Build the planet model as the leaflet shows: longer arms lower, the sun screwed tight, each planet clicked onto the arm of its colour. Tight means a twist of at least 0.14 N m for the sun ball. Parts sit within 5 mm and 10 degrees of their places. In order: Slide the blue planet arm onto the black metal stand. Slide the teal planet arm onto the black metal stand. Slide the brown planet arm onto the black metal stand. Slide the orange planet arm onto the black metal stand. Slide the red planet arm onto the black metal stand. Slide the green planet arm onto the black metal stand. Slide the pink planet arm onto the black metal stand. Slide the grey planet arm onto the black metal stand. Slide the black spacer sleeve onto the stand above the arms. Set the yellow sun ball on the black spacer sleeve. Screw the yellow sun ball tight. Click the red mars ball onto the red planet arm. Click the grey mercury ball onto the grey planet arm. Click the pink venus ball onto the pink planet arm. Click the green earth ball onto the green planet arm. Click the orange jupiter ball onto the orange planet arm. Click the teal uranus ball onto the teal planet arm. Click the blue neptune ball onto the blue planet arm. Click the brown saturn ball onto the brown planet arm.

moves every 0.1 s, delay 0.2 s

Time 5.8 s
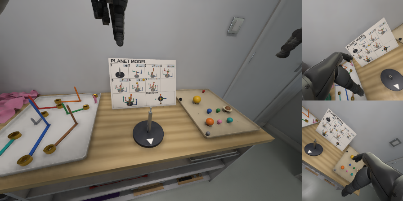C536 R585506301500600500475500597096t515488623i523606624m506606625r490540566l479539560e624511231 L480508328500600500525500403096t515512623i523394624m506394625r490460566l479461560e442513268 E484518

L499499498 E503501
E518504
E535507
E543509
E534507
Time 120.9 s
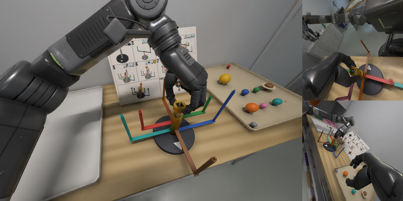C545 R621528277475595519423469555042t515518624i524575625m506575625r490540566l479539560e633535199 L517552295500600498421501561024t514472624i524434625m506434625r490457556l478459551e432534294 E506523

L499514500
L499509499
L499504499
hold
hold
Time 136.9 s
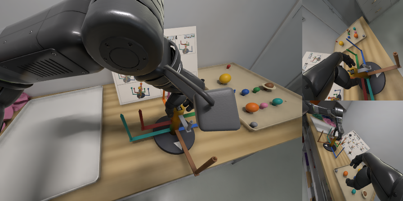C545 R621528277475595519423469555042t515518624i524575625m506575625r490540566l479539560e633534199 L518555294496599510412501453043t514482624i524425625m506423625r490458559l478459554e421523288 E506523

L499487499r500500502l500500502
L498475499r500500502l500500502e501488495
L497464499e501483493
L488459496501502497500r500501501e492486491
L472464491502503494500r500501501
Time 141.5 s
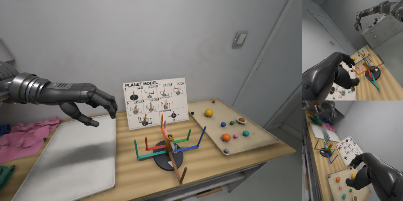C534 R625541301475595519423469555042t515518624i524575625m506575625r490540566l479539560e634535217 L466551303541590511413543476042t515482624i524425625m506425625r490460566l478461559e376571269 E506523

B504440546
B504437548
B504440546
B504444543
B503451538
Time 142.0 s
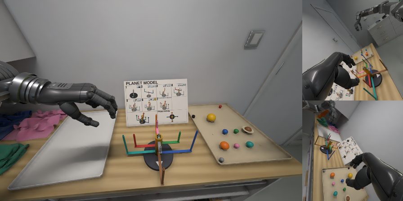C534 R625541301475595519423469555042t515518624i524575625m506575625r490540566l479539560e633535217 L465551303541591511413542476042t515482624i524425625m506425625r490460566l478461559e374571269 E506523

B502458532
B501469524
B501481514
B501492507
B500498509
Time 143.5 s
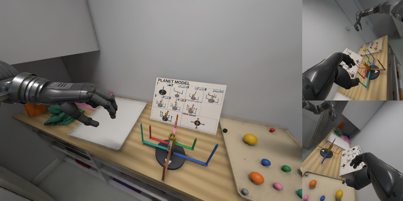C534 R625541301475595518423469556042t515518624i524575625m506575625r490540566l479539560e633535217 L466551303541591511413542476042t515482624i524425625m506425625r490460566l478461559e374571269 E506523

B498492567
B498493559
B498494548
B498496536
B499498522
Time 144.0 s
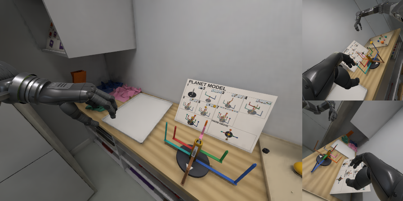C534 R625541301475595518423469555042t515518624i524575625m506575625r490540566l479539560e632535217 L465551303541591512413542476042t515482624i524425625m506425625r490460566l478461559e374571269 E506523

hold
hold
hold
hold
hold
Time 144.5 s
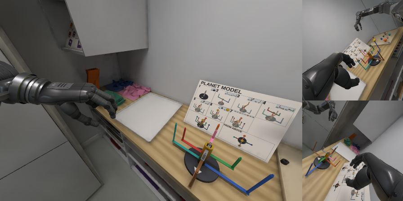C534 R625541301475595518423469556042t515518624i524575625m506575625r490540566l479539560e633535217 L465551303541591511413542476042t515482624i524425625m506425625r490460566l478461559e374571269 E506523

E490500
E464500
E432500
E408500
E403500
E420500
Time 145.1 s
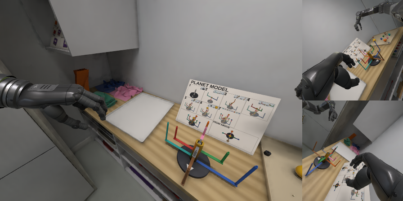C534 R615541315473595516417469546042t515518624i524575625m506575625r490540566l479539560e633535232 L457551299539591516416542466042t515482624i524425625m506425625r490460566l478461559e370571255 E499523

hold
hold
hold
hold
hold
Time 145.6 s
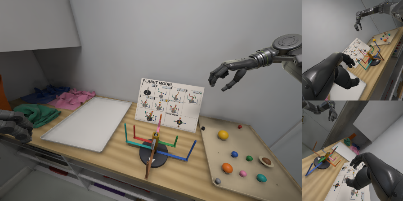C533 R576542350469595505406469513042t515518624i524575625m506575625r490540566l479539560e622535280 L434551279531591529434542438042t515482624i524425625m506425625r490460566l478461559e369571206 E478523

hold
hold
R501504500500505499500t500505500i500495500m500496500
R503511502500510498500t500507499i500497499m500497499
R507521504499518497500t501521495i499490498m500491497r500500498l500500498
R510529506499525496500t500502500i500499500m500499500r499500500l501500500
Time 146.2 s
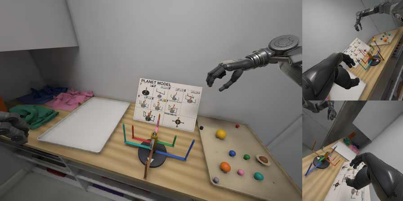C533 R575543351470595506406470517037t515520624i524573625m506573625r490540566l479539560e622536280 L433551278531591529434542438042t515482624i524425625m506425625r490460566l478461559e369571205 E477523

R511535508498531495500t501511498i499494499m500494499r500500498l500500499
R511537510498533495500t499491502i501503501m500502501r500500501l500500501
R511538511497534495500m500502501
R511538511497534496500i501503501
R512538511496534496500
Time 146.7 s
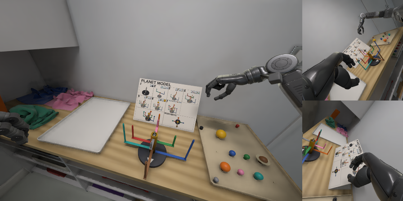C533 R581560356482597514422477559024t515529623i523568625m506568624r490540565l478539559e628558277 L433551278530591529434542438042t515482624i524425625m506425625r490460566l478461559e369571205 E477523

R512539511495535496500
R512538511495534496500e501514492
R512539511494534497500
R513538511494534498500
R513539512495534499500
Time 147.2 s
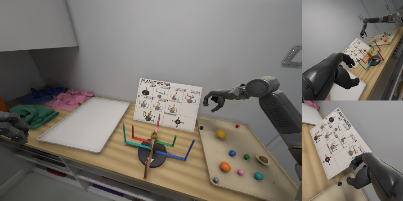C533 R587580362496599512468487594032t514523624i524570625m506570625r490540566l478539560e626577275 L433551278530591529434542438042t515482624i524425625m506425625r490460566l478461559e369571205 E477523

R512539512495534500500
R512540512494533500500
R510541510495529500500
R509541507497523501500
R505532503499513501500
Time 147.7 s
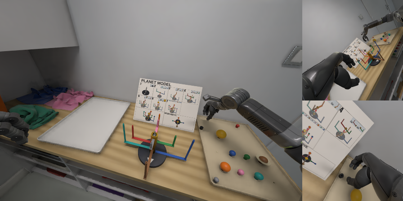C533 R594600367501600502525498597032t514523624i524570625m506570625r490540566l478539560e627571275 L433551278530591529434542438042t515482624i524425625m506425625r490460566l478461559e369571205 E477523

R502522501
R500511500
hold
hold
hold
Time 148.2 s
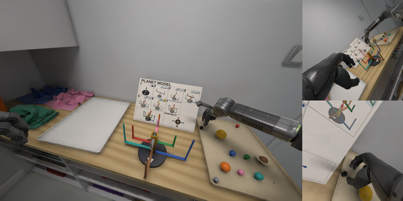C533 R596613369500600500540500592032t514523624i524570625m506570625r490540566l478539560e627555278 L433551278530591529434542438042t515482624i524425625m506425625r490460566l478461559e369571205 E477523

R499498499
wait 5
R499498500
hold
hold
hold
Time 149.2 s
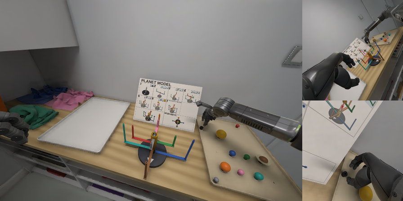C533 R596613369500600500540500592032t514523624i524570625m506570625r490540566l478539560e627555278 L433551278530591529434542438042t515482624i524425625m506425625r490460566l478461559e369571205 E477523

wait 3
R499507499
R499515500
R499523500
R499525500
R499522499
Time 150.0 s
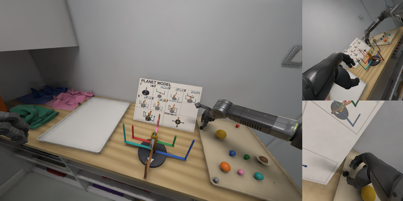C533 R596617369500600500540500592032t514523624i524570625m506570625r490540566l478539560e626553279 L433551278530591529434542438042t515482624i524425625m506425625r490460566l478461559e369571205 E477523

R499515499
R500507499
R500502499
hold
hold
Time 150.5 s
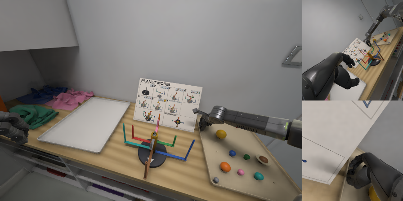C533 R595626369500600500540500592032t514523624i524570625m506570625r490540566l478539560e624550282 L433551278530591529434542438042t515482624i524425625m506425625r490460566l478461559e369571205 E477523

hold
Rt501505500i500495500m500495500
hold
Ri500495500m500495500
Rt500503500i500495500m500495500
Rt500503500i500495500m500495500
Ri500495500m500495500
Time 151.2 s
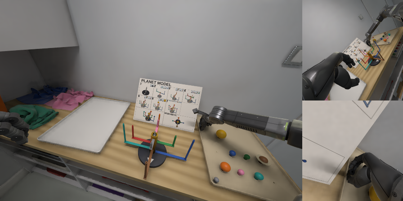C533 R595626369500600500540500592022t515528624i524565625m506566625r490540566l478539560e624550282 L433551278530591529434542438042t515482624i524425625m506425625r490460566l478461559e369571205 E477523

Rt500503500i500495500m500495500
Rt500499500i500495500m501500500
Rm500501499
Rt500507498i499498499m500496498r500500499l501500499
Rt501514497i498496498m499493498r500500497l501500497
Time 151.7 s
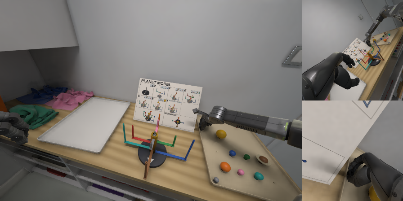C533 R595626369500600500540500592015t515529624i524559626m506560626r490540566l478539560e624550282 L433551278531591529434542438042t515482624i524425625m506425625r490460566l478461559e369571205 E477523

Rt501510498i499498499m500495499
Rt501510498i499496499r500500497l501500497
Rt501511497i499495498m500494497r500500497l501500497
Rt501512497
Rr500500497l500500498
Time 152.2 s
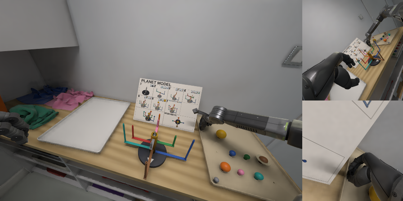C533 R595626369500600500540500592014t515530624i524558626m506560626r490540563l479539557e624550282 L433551278531591529434542438042t515482624i524425625m506425625r490460566l478461559e369571205 E477523

Rr500500497l500500498
R500497499
R500493499
R500486499r500501498l500501499
R500475499
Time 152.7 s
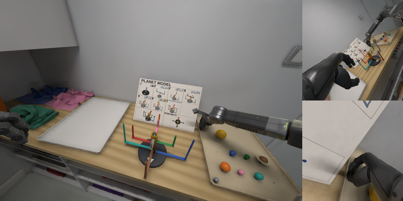C533 R596625369500600500540500592013t515530624i524558625m506560625r490540559l479539553e624550282 L433551278531591529434542438042t515482624i524425625m506425625r490460566l478461559e369571205 E477523

R499464499
R499453499t500511497r499501499l500501499
R497446498500499500500t500513496i499494498m500493497
R488445493500496500500t501515495m500492497r499502499l500501499
R478450487500492500500t501517495i499493498m499491497
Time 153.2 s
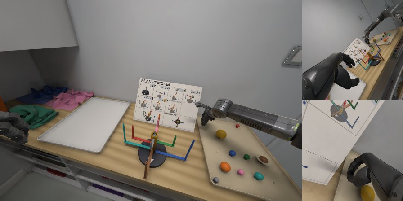C533 R595612369500600500540500592013t515531624i524558625m506560625r490541557l479540552e626553279 L433551278531591529434542438042t515482624i524425625m506425625r490460566l478461559e369571205 E477523

R466461480500488499500t501516495
R457472476500485500500m499491496r500501500
R451482473499483500500i498492497
R449486472499481500500
R449488472500481500500
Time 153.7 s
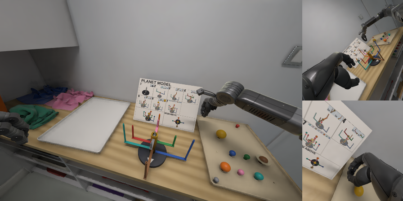C533 R583591363500600501526499597012t515532624i524558626m505559625r490543556l478541551e627550277 L433551278531591529434542438042t515482624i524425625m506425625r490460566l478461559e369571205 E477523

R449488472500482501500
R448488472500482501500
R449488473499482500500
R449488473499482500500
R449488473500482501500
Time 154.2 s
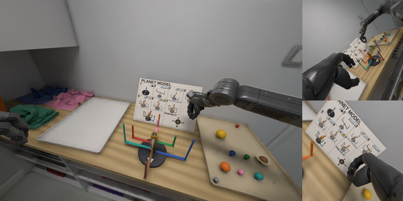C533 R557584349500600501494499600012t515531624i524558625m505559625r490543556l478541551e624537278 L433551278530591529434542438042t515482624i524425625m506425625r490460566l478461559e369571205 E477523

R448488472500481501500
R449488472500481501500
R449488472500482501500e476475511
R450489473499482501500
R454496475499483501500
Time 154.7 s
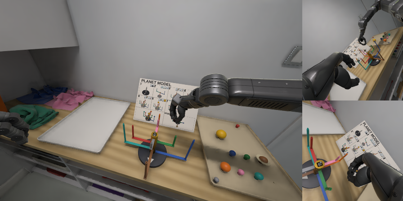C533 R532579336501600501463500593012t515531624i524558625m505559625r490543556l478541551e613520282 L433551278530591529434542438042t515482624i524425625m506425625r490460566l478461559e369571205 E477523

R461503480499486501500
R476511487500492502500
R490513494500496502500
R499510498
hold
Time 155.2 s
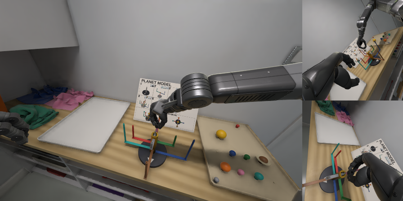C533 R512579325501600500441500581012t515531624i524558625m505559625r490543556l478541551e601510288 L433551278531591529434542438042t515482624i524425625m506425625r490460566l478461559e369571205 E477523

hold
R500499500
Rt500515495
hold
hold
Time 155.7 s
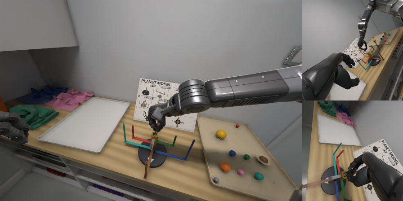C533 R511581325500600500440500580012t515531624i524558625m505559625r490543556l478541551e601511289 L433551278531591529434542438042t515482624i524425625m506425625r490460566l478461559e369571205 E477523

hold
hold
R502499499
hold
hold
hold
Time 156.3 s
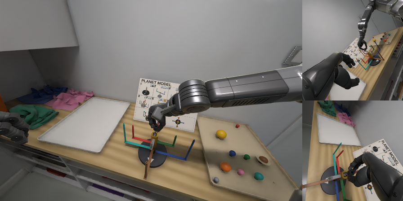C533 R511581325500600500440500580012t515531624i524558625m505559625r490543556l478541551e601511289 L433551278531591529434542438042t515482624i524425625m506425625r490460566l478461559e369571205 E477523

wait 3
R500505500502500500500
R499510501503500500500
R499511500
R500509499501500500500
hold
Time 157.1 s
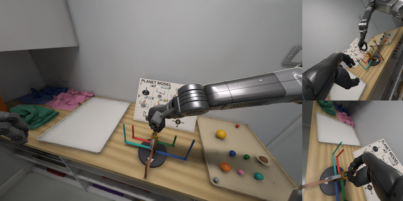C533 R511584325500600502441498580012t515531624i524558625m505559625r490543556l478541551e600511289 L433551278531591529434542438042t515482624i524425625m506425625r490460566l478461559e369571205 E477523

hold
hold
R501505500
R500511500
R500513499
R501509499
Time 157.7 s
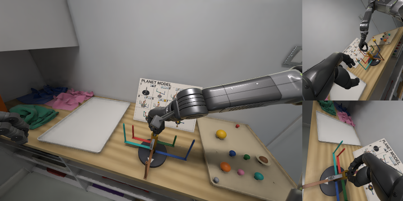C533 R511586325500600503441497580012t515531624i524558625m505559625r490543556l478541551e600512291 L433551278531591529434542438042t515482624i524425625m506425625r490460566l478461559e369571205 E477523

R501505499
hold
hold
hold
Rt500508498i499496499m500495498
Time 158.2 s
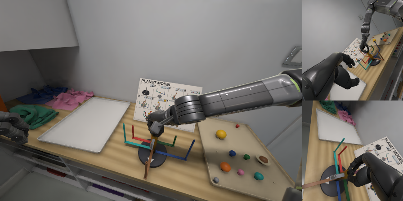C533 R511591325500600503441498580013t514530624i524558626m505560625r490543556l478541551e599513293 L433551278531591529434542438042t515482624i524425625m506425625r490460566l478461559e369571205 E477523

R501499499t501500500i500500501m500499500
Rt500499500i500501500m500501500
R501497499t500499500i500502500m500502500
R500491500t500498500i500502499m500502500
R500482500t500498500i500503500m500503500
R502469500t500492500i500511500m500510500r500498503l500500502
R506462500t500487500i500516500m500514500r500497504l500499503
R522470504500498500500t500483500i500518500m501517500r500498506l501498506
R539486509500497500500t500485500i500516500m501515500
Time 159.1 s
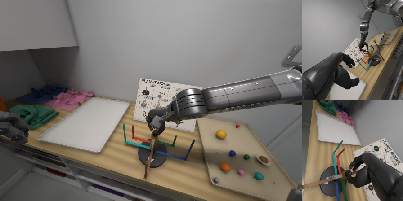C533 R511584325500600503440498580023t515526624i524564626m505565625r490542557l478541551e600511289 L433551278531591529434542438042t515482624i524425625m506425625r490460566l478461559e369571205 E477523

R551501513499496500500t500492500l500500503e549553486
R554510514499495500500m500505500r500500502l500500502
R555515514499495499500r500500502
R555516514500495499500r500500502
R554515513500495499500r500500502l501500501
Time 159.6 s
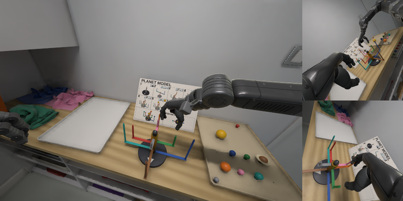C533 R529578330499600502436498577062t514508624i524586626m506585625r490540563l478540557e619529281 L433551278531591529434542438042t515482624i524425625m506425625r490460566l478461559e369571205 E477523

R553516513500495499500e506599492
R554516514499495498500l500500501e496583491
R555516513499495498500e493560488
R555514513500495498500
R556516513499495498500
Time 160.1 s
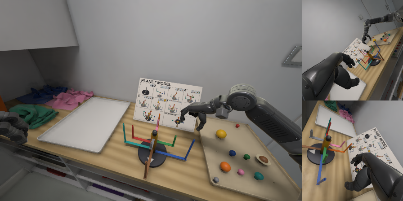C533 R556587336499600502429498571062t514508624i524586626m506586625r490540566l479539559e627575275 L433551278531591529434542438042t515482624i524425625m506425625r490460566l478461559e369571205 E477523

R556515514499496499500
R556515514499496499500
R555515513500495498500
R555514514500495498500
R555514514500495499500
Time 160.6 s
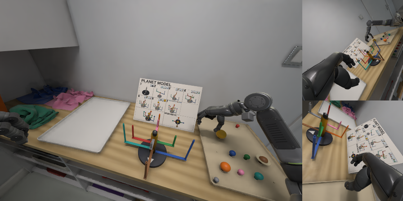C533 R583595343498600501423498564062t514508624i524586626m506586625r490540566l478539559e624591270 L433551278531591529434542438042t515482624i524425625m506425625r490460566l478461559e369571205 E477523

R554513513500496499500
R550510512500496498500
R544506511500496498500
R529505507
R513506503
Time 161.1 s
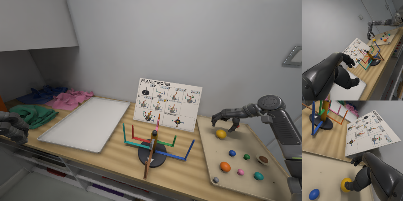C533 R610602349499600500418499557062t514508624i524586626m506586625r490540566l478539559e624589271 L433551278531591529434542438042t515482624i524425625m506425625r490460566l478461559e369571205 E477523

R503504500500500499500
R500500500
hold
hold
hold
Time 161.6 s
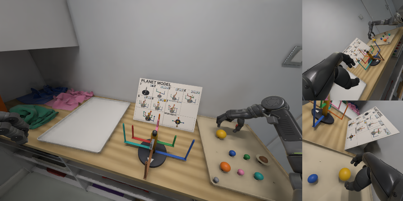C533 R618605351500600500417500555062t514508624i524586626m506586625r490540566l478539559e625586272 L433551278530591529434542438042t515482624i524425625m506425625r490460566l478461559e369571205 E477523

hold
hold
R498498499
hold
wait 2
R498506500
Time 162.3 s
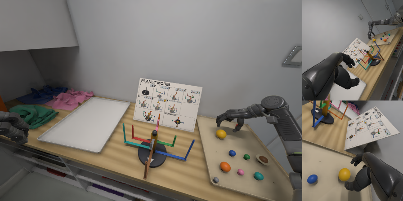C533 R617605352500600500417500555062t514508624i524586626m506586625r490540566l478539559e625586272 L433551278530591529434542438042t515482624i524425625m506425625r490460566l478461559e369571205 E477523

R497515501
R497523502e499507496
R498526501
R499522500
R499516499
R499507500
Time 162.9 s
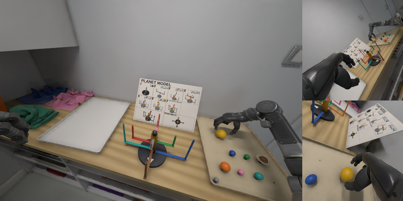C533 R617613352500600500417500555062t514508624i524586626m506586625r490540566l478539559e624589271 L433551278530591529434542438042t515482624i524425625m506425625r490460566l478461559e369571205 E477523

hold
hold
hold
Rt501505500i500496500m500495500
hold
Rt500505500i500496500m500495500
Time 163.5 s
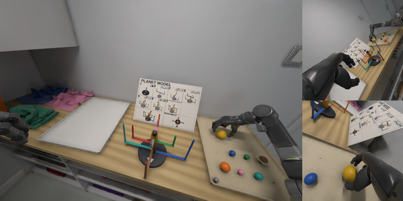C533 R617618353500600500417500555062t514508624i524586626m506586625r490540566l478539559e624591270 L433551278530591529434542438042t515482624i524425625m506425625r490460566l478461559e369571205 E477523

Rt500504500i500495500m500495500
Rt500504500i500495500m500495500
Rt500504500i500495500m500495500
R500499499t500499500i500494500m500499500
Ri500494500
